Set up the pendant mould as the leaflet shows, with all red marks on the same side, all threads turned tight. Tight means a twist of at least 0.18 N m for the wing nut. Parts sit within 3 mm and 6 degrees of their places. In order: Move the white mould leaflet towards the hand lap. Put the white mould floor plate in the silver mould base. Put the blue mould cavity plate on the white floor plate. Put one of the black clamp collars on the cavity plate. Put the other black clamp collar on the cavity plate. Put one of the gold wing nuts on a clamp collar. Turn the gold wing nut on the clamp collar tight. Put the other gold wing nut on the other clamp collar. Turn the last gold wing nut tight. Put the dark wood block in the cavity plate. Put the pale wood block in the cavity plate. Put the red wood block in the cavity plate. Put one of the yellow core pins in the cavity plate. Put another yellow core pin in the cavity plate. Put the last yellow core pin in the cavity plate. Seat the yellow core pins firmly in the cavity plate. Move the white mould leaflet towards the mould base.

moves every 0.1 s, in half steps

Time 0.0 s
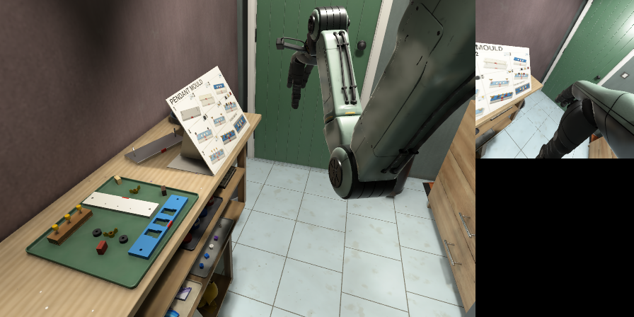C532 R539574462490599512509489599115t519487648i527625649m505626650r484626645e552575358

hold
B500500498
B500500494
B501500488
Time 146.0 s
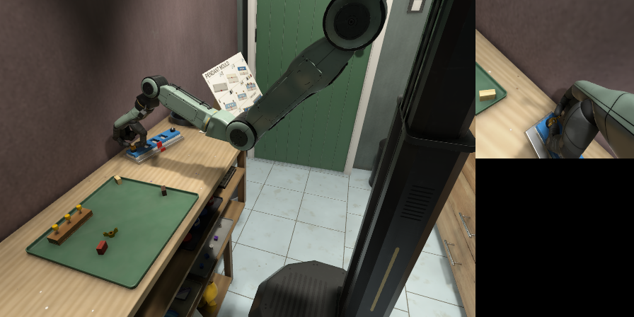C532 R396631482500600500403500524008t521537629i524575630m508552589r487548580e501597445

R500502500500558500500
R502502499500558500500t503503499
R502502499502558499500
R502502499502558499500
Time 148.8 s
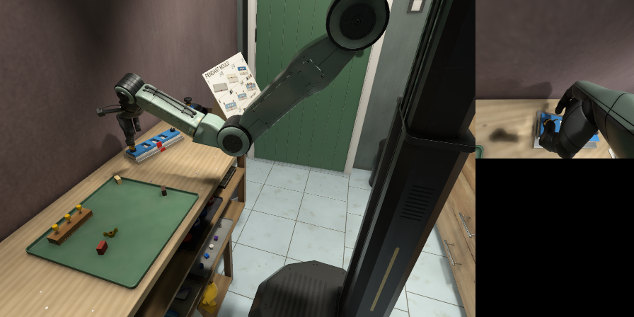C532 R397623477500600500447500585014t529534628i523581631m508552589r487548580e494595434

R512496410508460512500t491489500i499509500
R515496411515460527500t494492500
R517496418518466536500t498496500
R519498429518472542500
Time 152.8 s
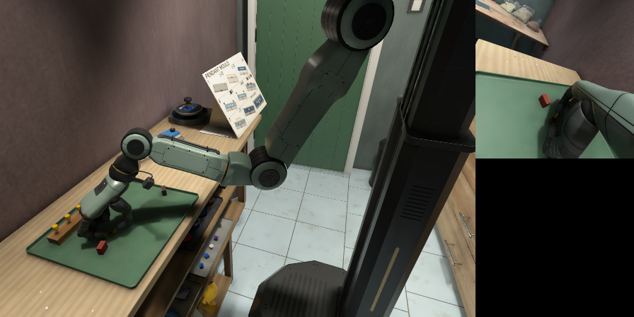C532 R409642385500600500414500449017t523531628i523581630m508552585r487548575e514609413

Rm500500496r500500497
Rm500500496r500501497
R500494500i500495499m500500496r500501497
R500488500
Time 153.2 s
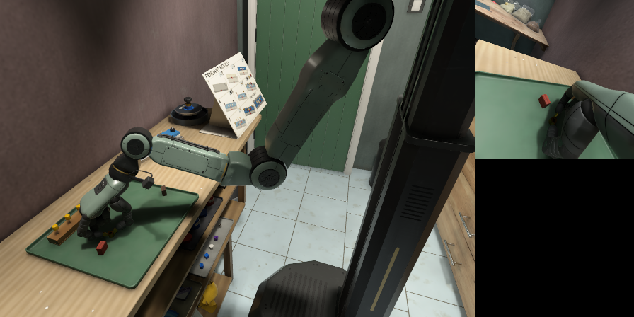C532 R409641385500600500414500449017t523531628i523581630m508552579r487549571e514609412

R500480500m500501497r500501497
R501470504
R502452518500502500500
R504436539500508500500t499503499m500501498r500501498
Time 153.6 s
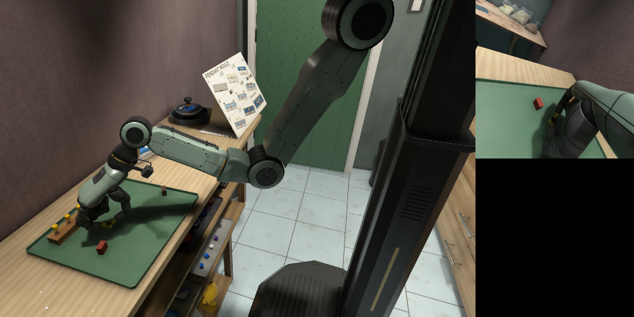C532 R409632388499600500413499450017t523531628i523581631m508553577r486550569e512609413

R510434575499514504500
R516444606499520511500
R522468617499522528500
R525486620500520544500
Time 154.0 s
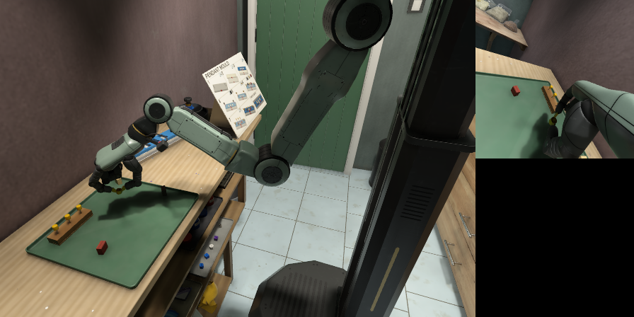C532 R412622410483599499408484464018t522531628i523581631m508554575r486551567e519611419

R530494623502520550500
R529496627504520551500
R524500629506522536500
R520502630503526516500
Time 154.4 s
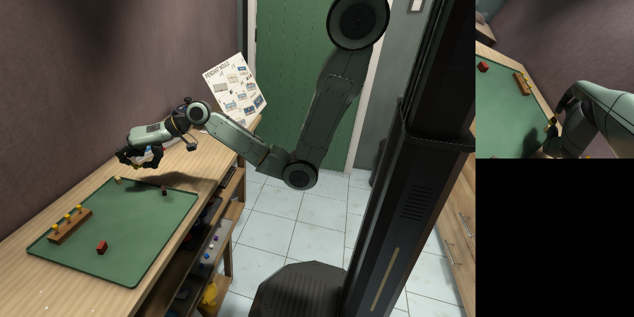C532 R416620438455589506413457477018t522531628i523581631m508554575r486551567e541618422

R516504632501526504500
R515504630500526500500
R515502630499528496500
R516502632496530489500
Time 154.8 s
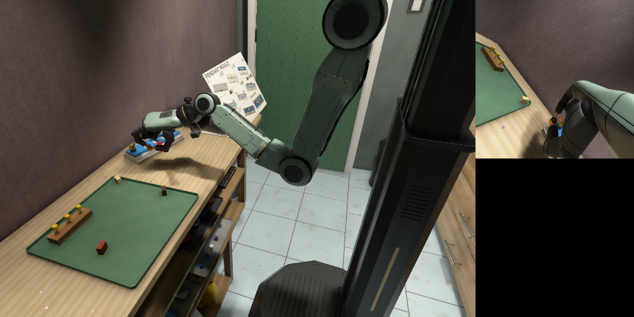C532 R419621467458590513409458496018t522531628i523581631m508554575r486551567e540617426

R513502630492530475500
R509504630486530463500
R508504628481528460500
R509504623479526461500
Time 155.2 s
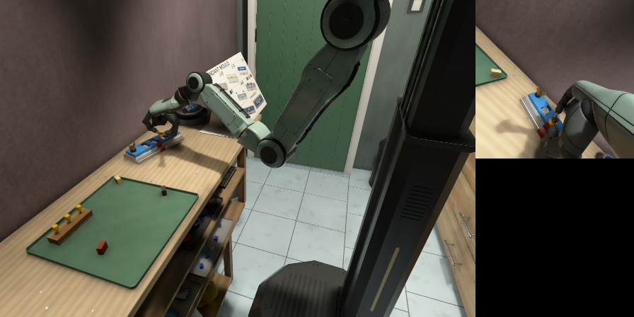C532 R423623495485599507403484519018t522531628i523581631m508554575r486551567e525611441

R510504619481526468500
R512504618489526478500
R514510605494522487500
R511516577499514496500
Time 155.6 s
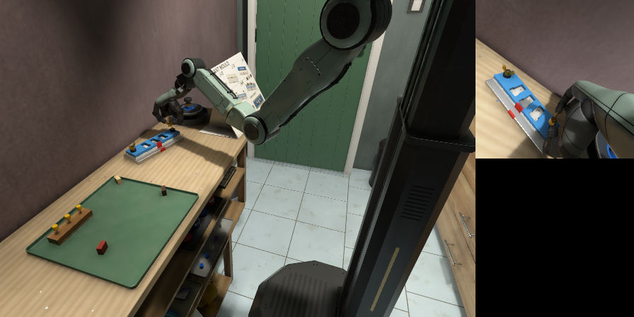C532 R426624519500600498407501536018t522531628i523581631m508554575r486551567e514600458

R506518544502508499500
R502510518
hold
hold
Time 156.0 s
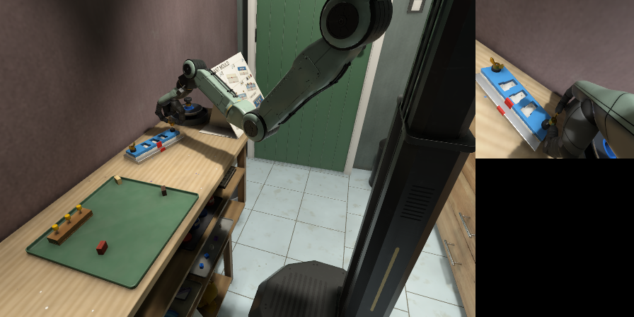C532 R426626523500600499408501538018t522531628i523581631m508554575r486551567e514598460

hold
hold
hold
hold
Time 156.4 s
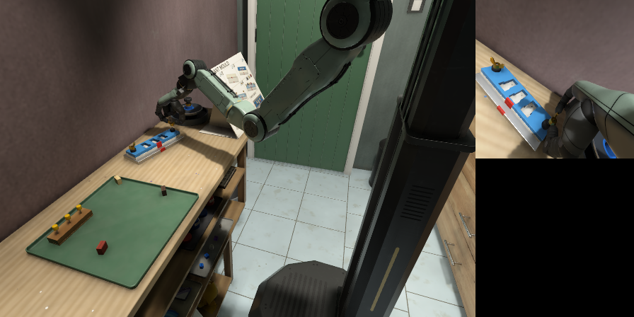C532 R426626523500600499408500538018t522531628i523581631m508554575r486551567e514599460

R499502498
R499506496503502501500
R499508496
R499506498
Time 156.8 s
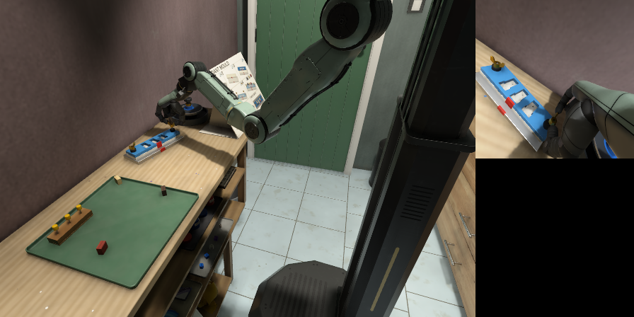C532 R426628522500600501408499539018t522531628i523581631m508554575r486551567e514599459

R500506500
R500506500
R500506500
R500506500
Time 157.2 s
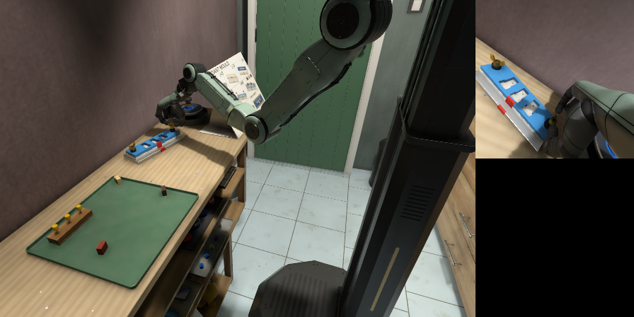C532 R426629522500600501408500539018t522531628i523581631m508554575r486551567e515600458

hold
hold
hold
R500498500t500501500i500497499
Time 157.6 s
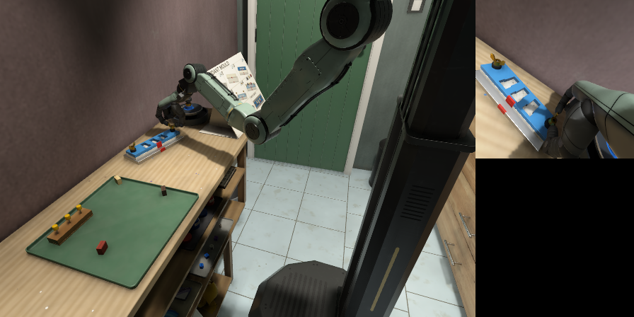C532 R426629522500600501408499539018t522531629i523581631m508554575r486551567e515600458

Rt500500499i500499500
R500496500t500499500i500501500
R500494500
R500488500t500499500i500501500
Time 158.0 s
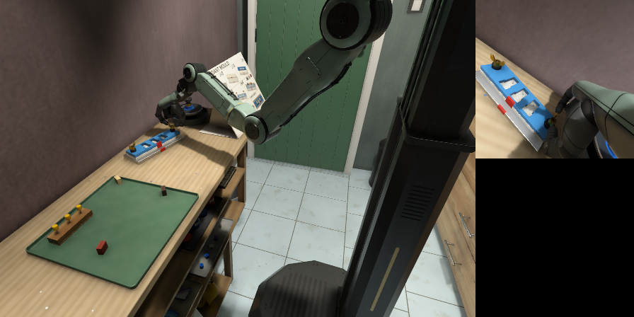C532 R426629522500600501408499539020t522529629i523583631m508554575r486551567e515600458

R499480498t500498500i500501500
R499472498t500495500i499505500m500500501r500500501
R503466497t499492502i499508501m500499506r500498506
R513468483t497491508i498510507m500498509
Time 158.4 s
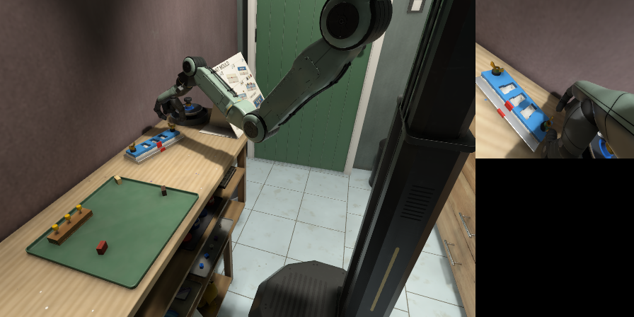C532 R427622522499600501408499539029t522523630i522589632m508553579r487550571e514599459

R524476465t497490513i498510512m500498509r500499506
R532488456t498490516i498510516m500500507r500499507
R530498458497498499500t502493512i499503511m500501505
R517502475t502497506i500502505
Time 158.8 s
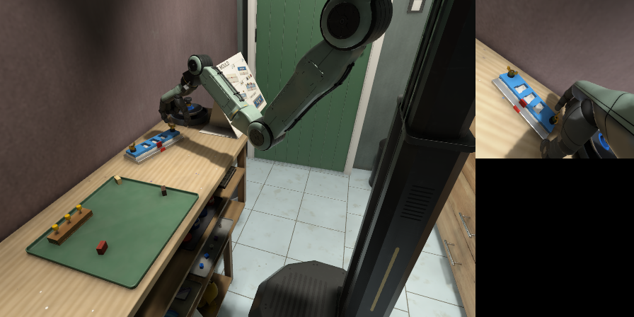C532 R433620513499600500408499539046t520511648i519600649m508552588r487548578e518603454

R504506492i500501502r500500502
R500516500t499500500m500500501
R500524500t499499500i500501500
R503522501t499499500
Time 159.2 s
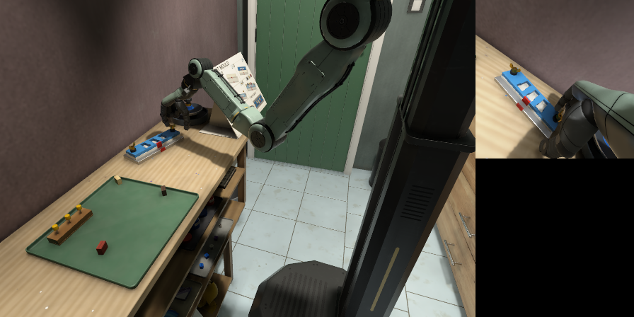C532 R433623513500600500408500538047t520511649i519602650m508552589r487548580e519604453

R503516503
hold
R500504500
hold
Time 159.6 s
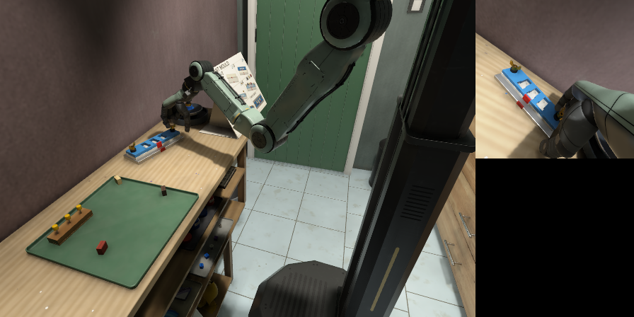C532 R433625513500600500408500538047t520511649i519602650m508552590r487548580e520605453

hold
R492498515
R489500529
R495500535
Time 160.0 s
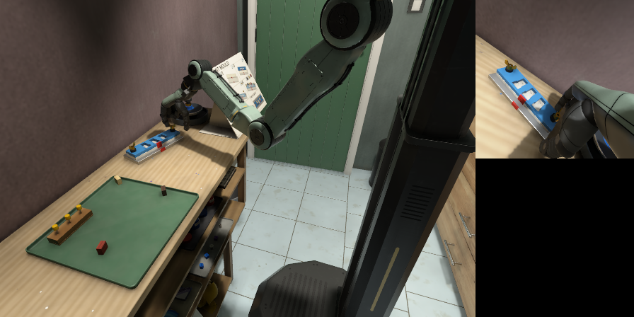C532 R432625517500600500408500538047t520511649i520601650m508552590r487548580e518603455

R509500533
R524498528
R535500516
R535500499
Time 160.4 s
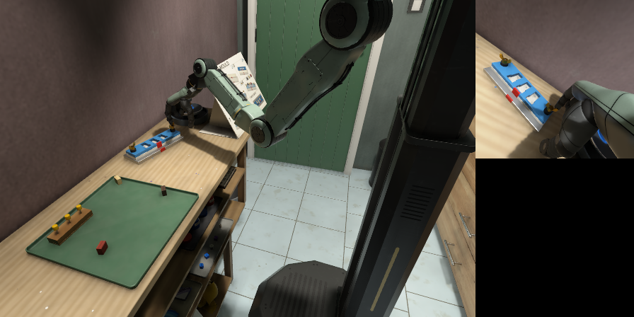C532 R437625521500600500408500538049t520511649i520604650m508552590r487548580e520603457

R534500487
R523500474i500496501
R510500465
R493500465i501495501
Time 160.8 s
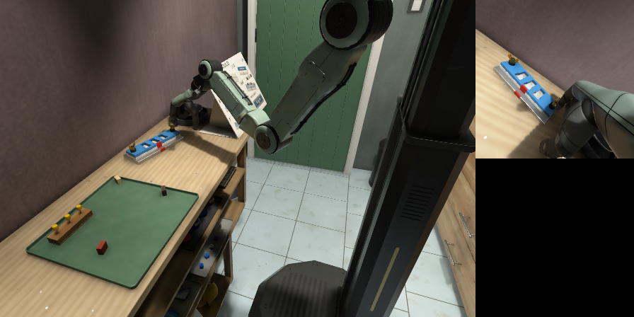C532 R441625516500600500408500539048t520511649i519603650m508552590r487548580e524606454

R479500469i501495500
R468500481
R463502495
R466500513500500500500i501502500
